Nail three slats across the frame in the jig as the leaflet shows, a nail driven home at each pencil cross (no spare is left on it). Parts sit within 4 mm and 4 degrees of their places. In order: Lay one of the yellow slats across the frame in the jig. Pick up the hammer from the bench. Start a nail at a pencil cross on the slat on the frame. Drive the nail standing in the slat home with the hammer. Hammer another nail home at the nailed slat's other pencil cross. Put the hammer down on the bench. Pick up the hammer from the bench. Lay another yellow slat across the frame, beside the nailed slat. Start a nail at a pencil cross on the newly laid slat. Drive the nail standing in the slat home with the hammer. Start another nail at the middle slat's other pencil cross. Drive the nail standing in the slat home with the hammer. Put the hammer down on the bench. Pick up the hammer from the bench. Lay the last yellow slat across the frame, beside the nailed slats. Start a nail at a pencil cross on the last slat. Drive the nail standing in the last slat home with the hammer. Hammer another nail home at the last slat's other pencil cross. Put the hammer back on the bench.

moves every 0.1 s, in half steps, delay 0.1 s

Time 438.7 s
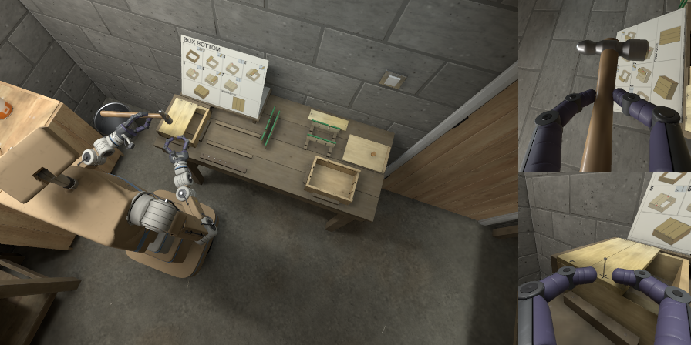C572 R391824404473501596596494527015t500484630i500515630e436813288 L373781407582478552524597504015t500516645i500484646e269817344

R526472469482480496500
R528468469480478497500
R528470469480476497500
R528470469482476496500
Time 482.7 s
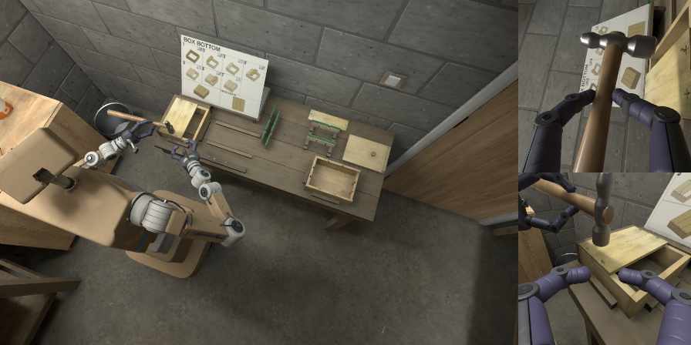C572 R401814391449524582585499553028t500477630i500522631e466792285 L369797413583482553523597497015t500516645i500484646e266816341

L507616469502500527500
L512698447503500548500
L499540485502500511500t500472486i500536479e492498498
L485336538497500460500e512502538
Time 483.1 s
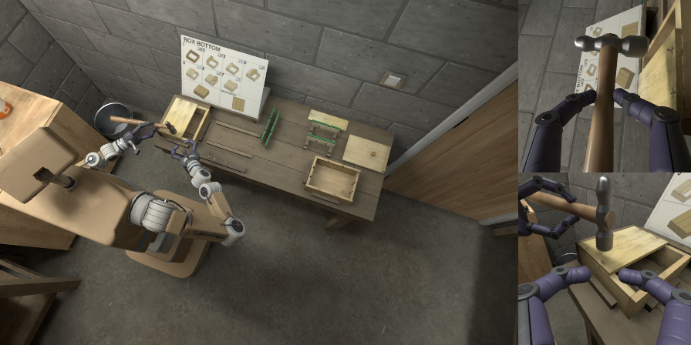C572 R401814391449524582585500553028t500477630i500522631e466792285 L370813409585492553510599498015t500516645i500484646e265816338

L487330540497500458500
L494452509499500487500
L507614471502500527500
L512698447503500550500
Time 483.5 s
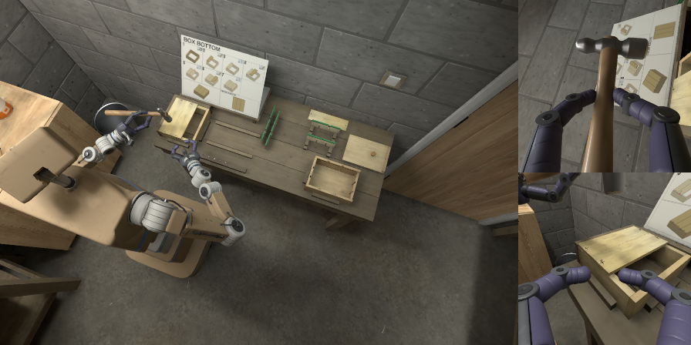C572 R401814392449524582585500553028t500477630i500522631e466792285 L368791414582478553528596496015t500517645i500484646e266816343

L499536487502500509500
L487336538499500461500
L487328540497500458500
L492446508499500485500i500538476
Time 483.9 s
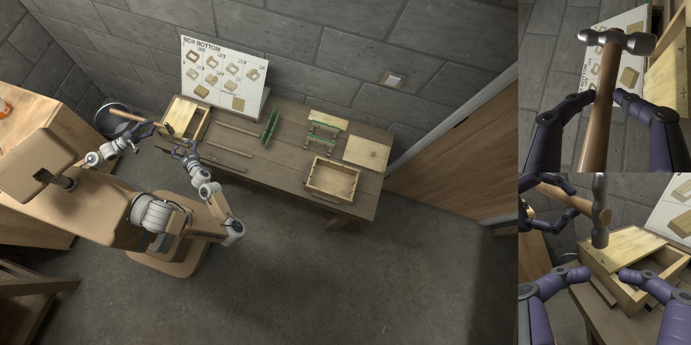C572 R401814391449524582585500553028t500477630i500522631e466792285 L368792414582479553526596497015t500516645i500484646e267816343

L507616469502500527500
L514696448503500548500
L499544485502500511500
L485334540497500460500
